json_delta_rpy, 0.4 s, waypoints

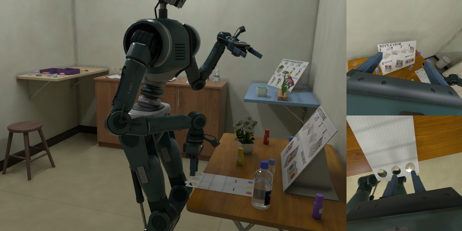R 245 -194 50, -1 -1 -100, 5 -100 1, 36. L 387 268 482, 77 -53 -37, -54 -84 6, 110. Base. Camera 542 -1323 576, -32 92 -25, 94 33 2

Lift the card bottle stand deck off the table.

{"right": {"position": {"x": 3.5, "y": 2.7, "z": -40.8}, "rotation": {"roll": 0.5, "pitch": -0.5, "yaw": -0.7}}, "left": {"position": {"x": 0.3, "y": -0.1, "z": -0.1}}, "base": {"forward": -0.2, "left": 0.1, "turn_left": 0.0}}
